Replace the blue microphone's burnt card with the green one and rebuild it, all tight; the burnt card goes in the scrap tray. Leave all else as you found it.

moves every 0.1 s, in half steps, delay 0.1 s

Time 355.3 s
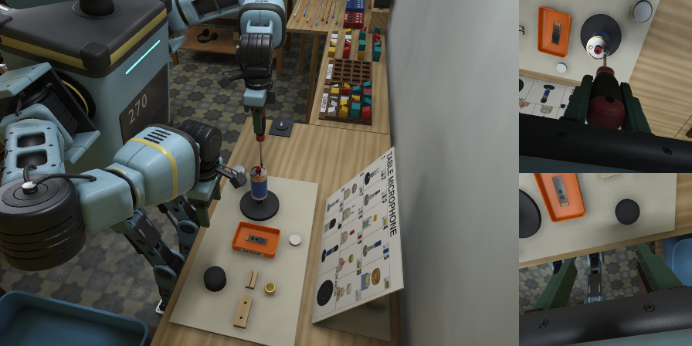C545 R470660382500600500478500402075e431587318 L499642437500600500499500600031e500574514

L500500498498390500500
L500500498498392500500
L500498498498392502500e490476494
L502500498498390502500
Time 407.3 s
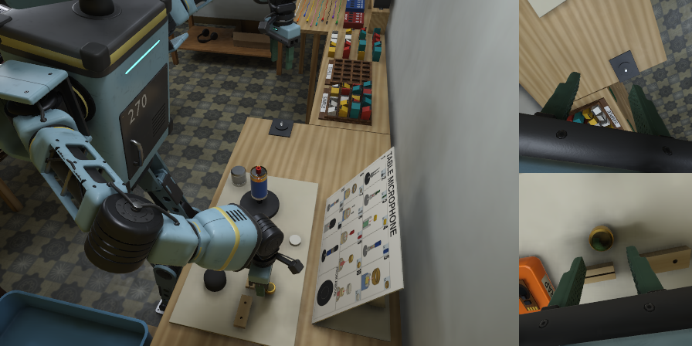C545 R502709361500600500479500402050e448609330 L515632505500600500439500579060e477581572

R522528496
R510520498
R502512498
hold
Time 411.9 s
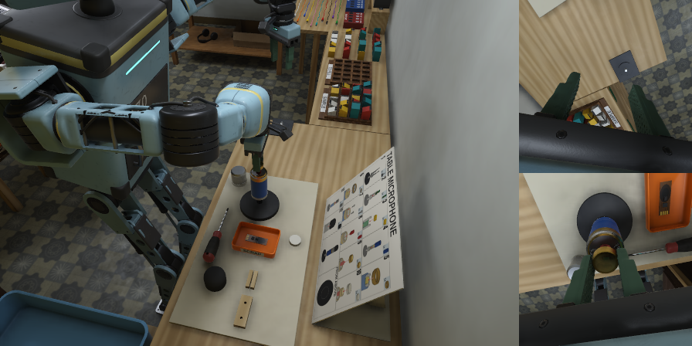C545 R497673434500600500478500402029e471590367 L515632505500600500439500579060e477582572

R500508500
R500506500
hold
hold
R500512500
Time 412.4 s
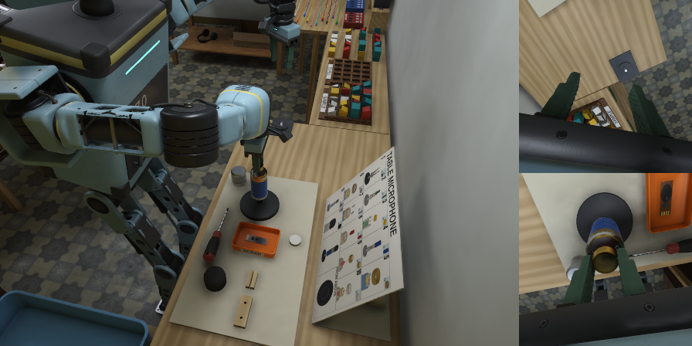C545 R497674434500600500478500402029e472591367 L515632505500600500439500579060e477582572

R500518500
R500518500
hold
R500508500
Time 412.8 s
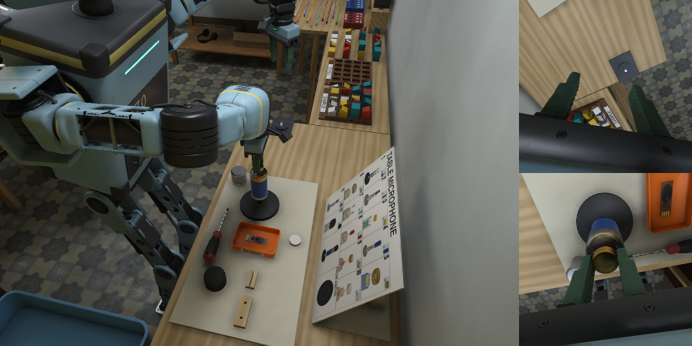C545 R497674434500600500478500402029e472591367 L515632505500600500439500579060e477582572

R500498500
hold
hold
hold
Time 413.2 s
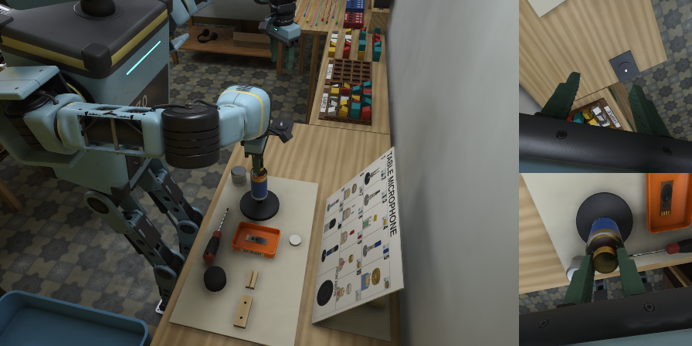C545 R497674434500600500478500402029e472591367 L516632505500600500439500579060e477582572

hold
R500498500500500500514
hold
hold
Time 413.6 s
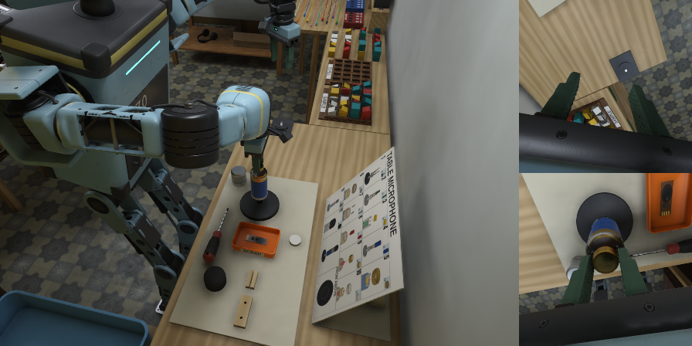C545 R497674434500600500478500402038e472591367 L516632505500600500439500579060e477582572

hold
R500496500
R502480500
R504464496500500500511
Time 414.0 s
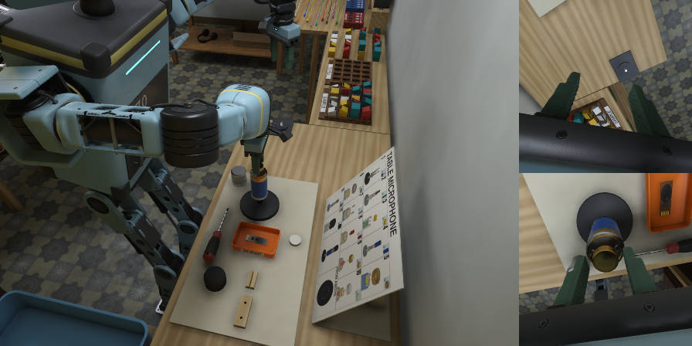C545 R497672434500600500478500402043e471590367 L516632505500600500439500579060e477582572

R512468480
R522482464
R536504446
R544524434
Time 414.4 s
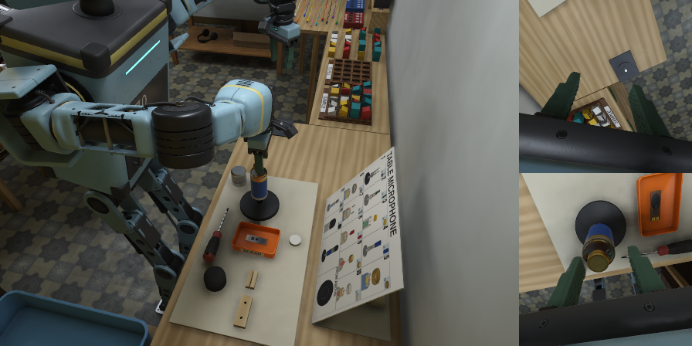C545 R501667429500600500478500402054e470588363 L515632505500600500439500579060e477582572

R542550436
R536570444498500500500
R532582452e500546496
R530584456e500546500
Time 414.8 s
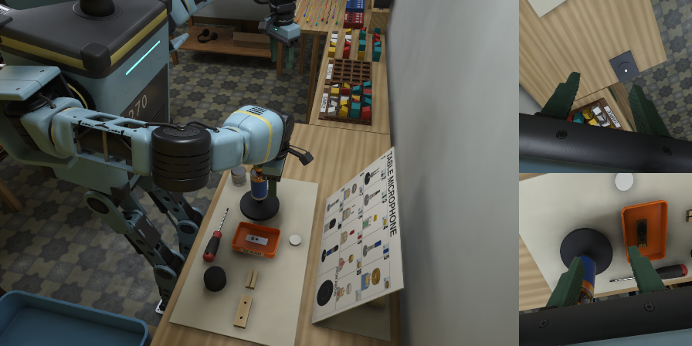C545 R511682414500600500478500402054e468597358 L515632505500600500439500579060e477582572

R528586456
R526588456
R528584456
R526580460500498500500
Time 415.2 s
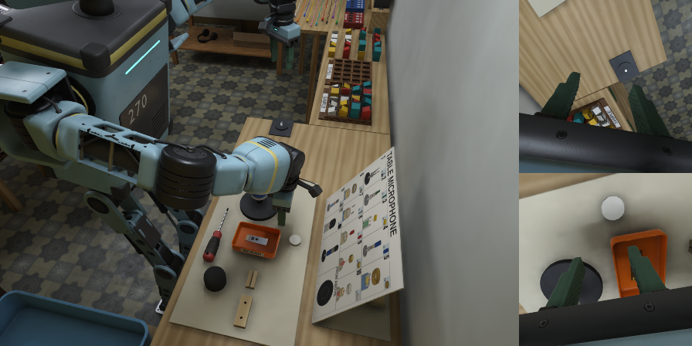C545 R517698406500600500478500403054e468606358 L515632505500600500439500579060e477581572

R520564472
R512544482
R506522492
hold
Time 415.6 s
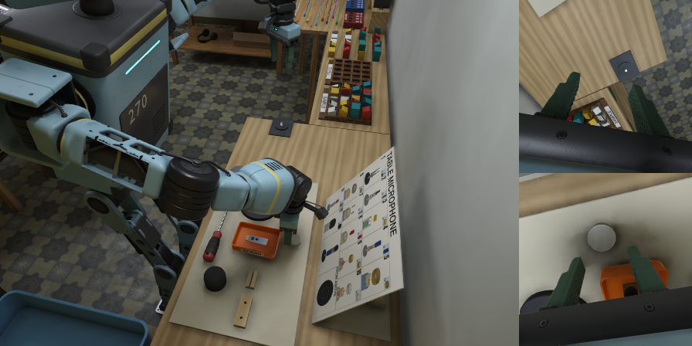C545 R521711400500600500478500402054e467617360 L515632505500600500439500579060e477581572

hold
R500500500
R504502500
R516512498
R526522496498500500500
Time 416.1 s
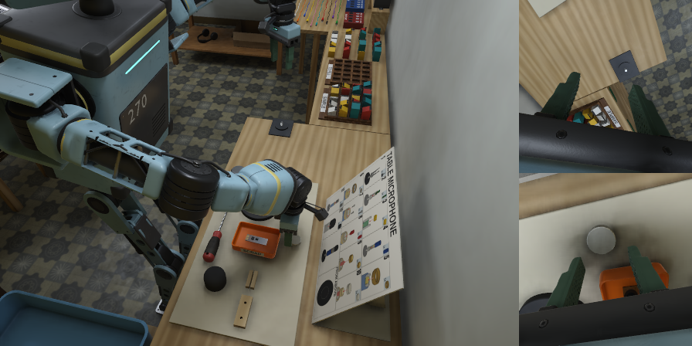C545 R522712400500600500479500402054e468619362 L515632505500600500439500579060e477581572

R522526496
R510520498
R504510498
hold
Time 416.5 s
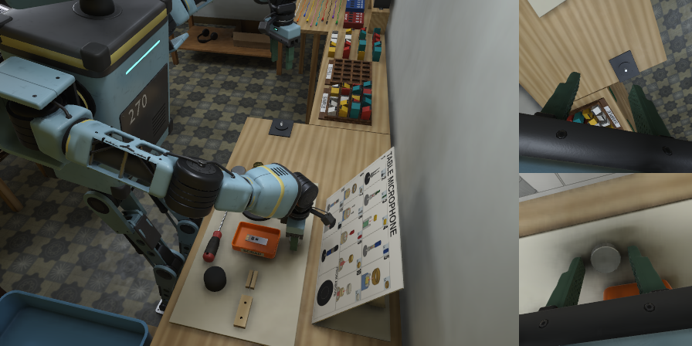C545 R525716399500600499478499402054e468623366 L516632505500600500439500579060e477581572

hold
R500500500500500500496
hold
R500500500500500500496
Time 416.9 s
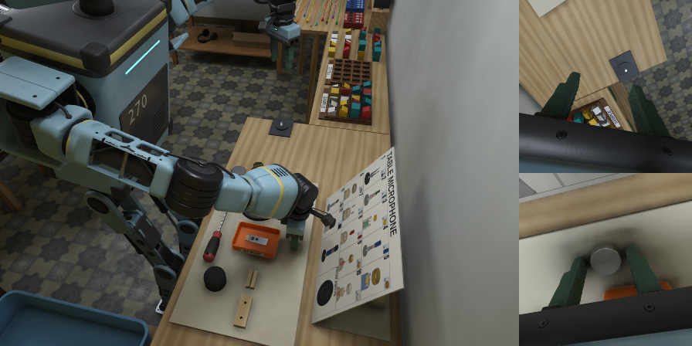C545 R525716399500600499478499402050e468623366 L515632505500600500439500579060e477581572

hold
R500500500500500500496
hold
R500500500500500500496
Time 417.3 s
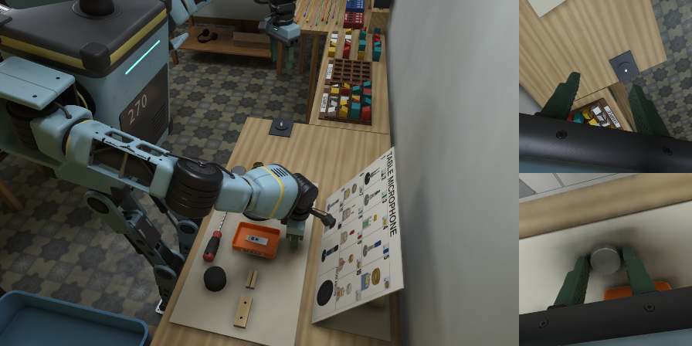C545 R525716399500600499478499402042e468623366 L515632505500600500439500579060e477581572

hold
R500500500500500500496
hold
R500500500500500500496
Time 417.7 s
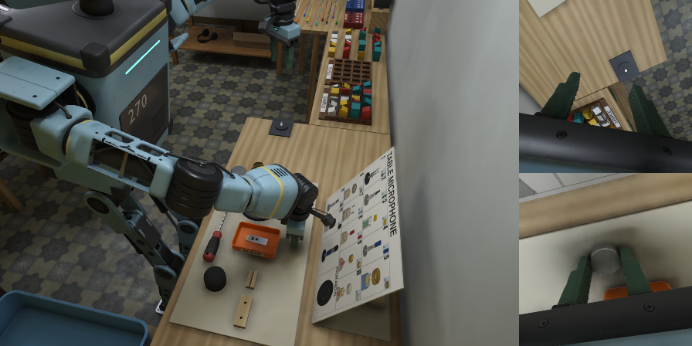C545 R525716399500600499478499402035e468623366 L515632505500600500439500579060e477581572

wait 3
R492480510
R484456520
R478430530
R472418538502502500500
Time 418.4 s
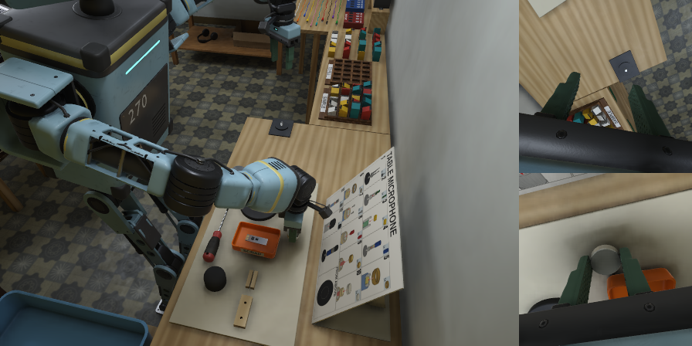C545 R523710402500600499478499402035e468619364 L516632505500600500439500579060e477581572

R470412542e504432482
R468410542
R466410544
R466412546
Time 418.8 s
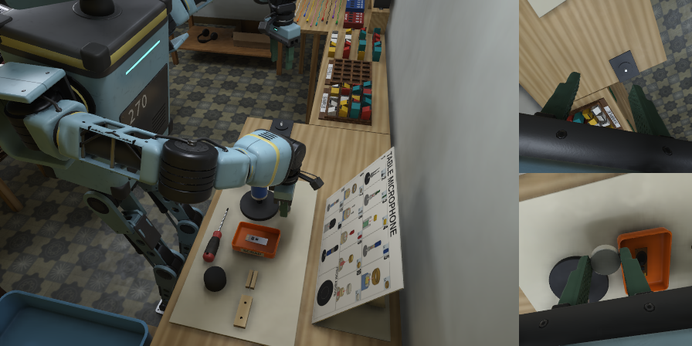C545 R515688412501600500478500402035e469601359 L516632505500600500439500579060e477582572

R466412546
R466418546
R472436540
R474460536
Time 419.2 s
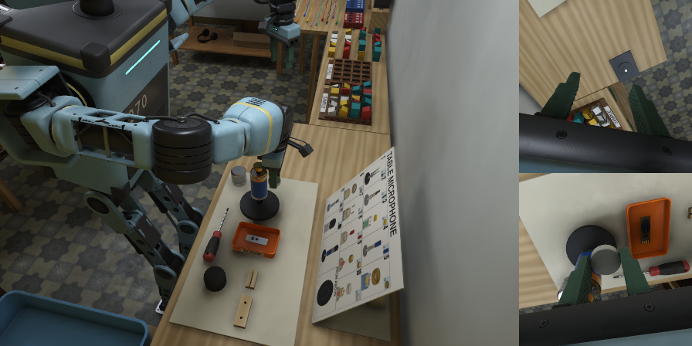C545 R508672421501600500478500402035e469593360 L515632505500600500439500579060e477581572

R468480544e504478520
R460494554502500500500
R462498552
R468500540
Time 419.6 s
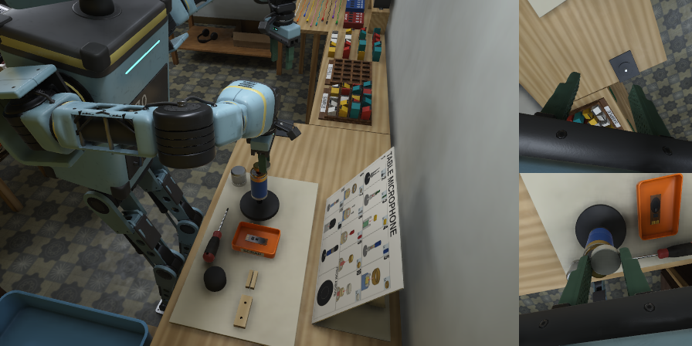C545 R501668431500600500478500402035e470588364 L515632505500600500439500579060e477581572

R484500522
hold
R500500500
hold
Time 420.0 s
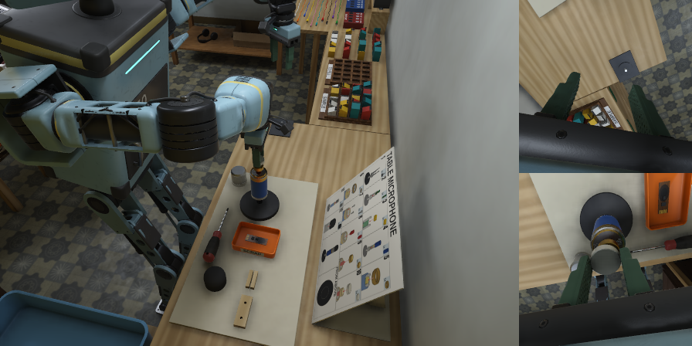C545 R497668435500600500478500402035e471588367 L516632505500600500439500579060e477581572

hold
R500502496
R500506494
R498510494
R498510496
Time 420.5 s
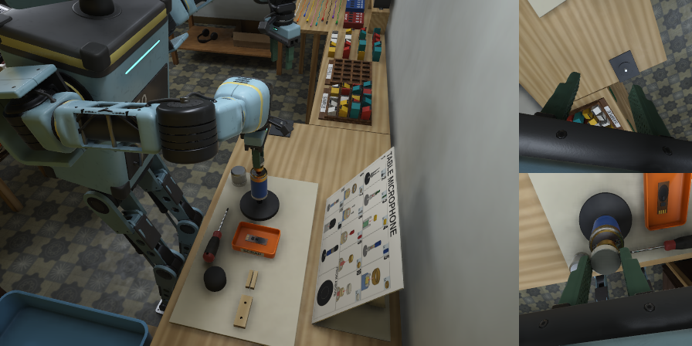C545 R497669434500600500478500402035e471589366 L515632505500600500439500579060e477581572

R500510500
R500510500
R500510500
R500510500
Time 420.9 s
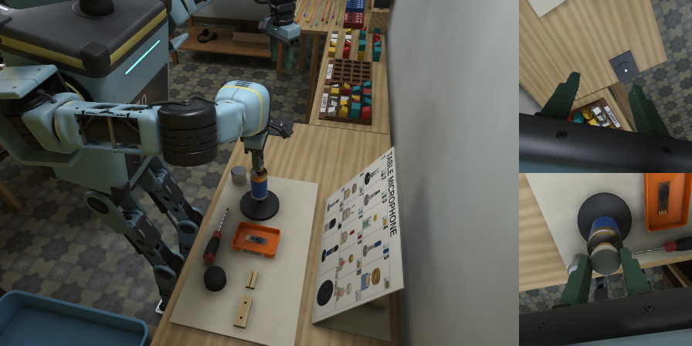C545 R497671434500600500478500402035e471590367 L515632505500600500439500579060e477581572

R500510500
R500510500
hold
R500500500
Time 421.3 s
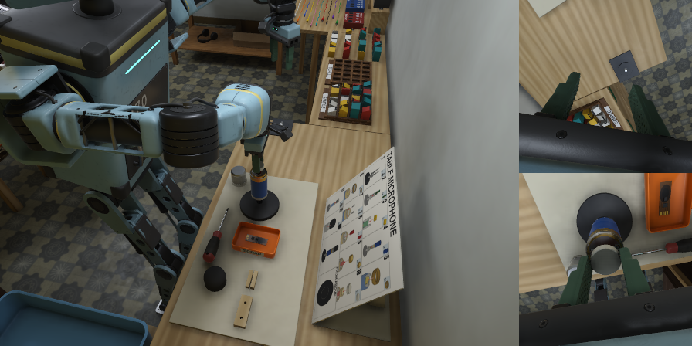C545 R497673434500600500478500402035e471591367 L515632505500600500439500579060e477581572

hold
hold
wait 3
R500500500500500500514
hold
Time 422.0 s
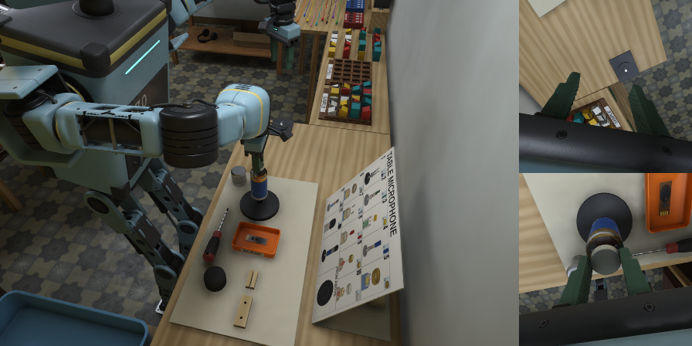C545 R497673434500600500478500402036e471591367 L515632505500600500439500579060e477581572

hold
hold
R500498500
R500482502
R498466506500500500527
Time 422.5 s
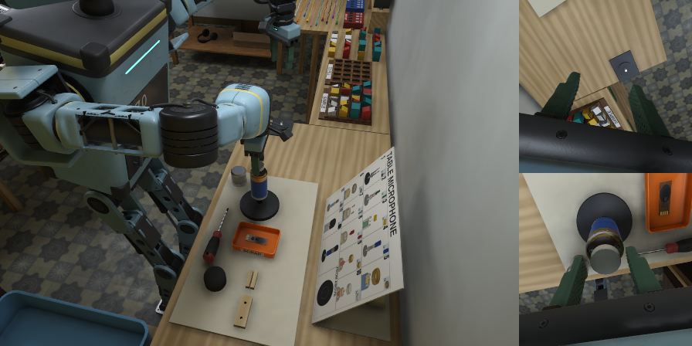C545 R497672434500600500478500402049e471591367 L515632505500600500439500579060e477581572

R488468518500506500500
R476482532500514500500
R464504550500520500500
R456526564500524500500
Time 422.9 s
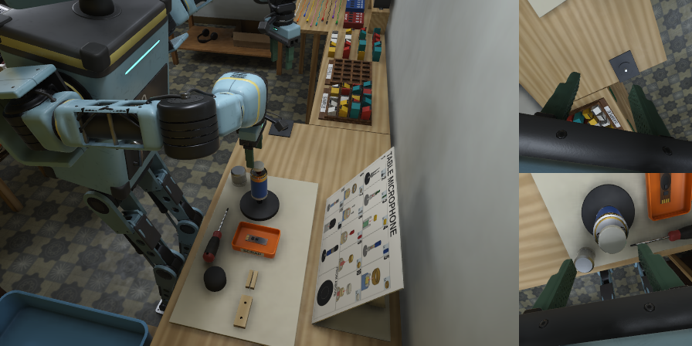C545 R492667441500600500469500405076e472587371 L515632505500600500439500579060e477581572

R456552564500522500500
R460568556500520500500
R464578550500518498500e510542556
R468580546500516498500e506544556
